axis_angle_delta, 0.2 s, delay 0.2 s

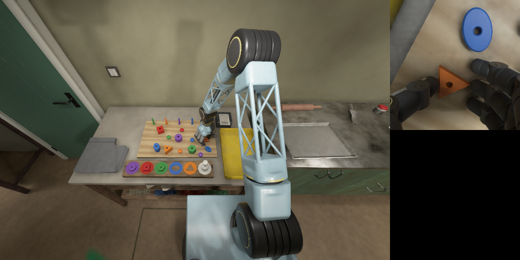R 633 125 39, -1 0 -100, -51 86 1, 41, tips 0 -34 175, 30 29 178, 0 31 178, -30 29 178. Base. Camera 15 203 924, 62 0 -78, 0 -100 0

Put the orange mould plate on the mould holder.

position: -0.8 0.4 2.2; rotation: 0.66 0.75 0.07 0.3; gripper: 2.6; thumb: 0.0 0.4 -0.1; index: 0.0 0.0 0.0; middle: 0.0 -0.4 0.0; ring: 0.0 -0.1 0.0
base: 0.0 0.0 0.0
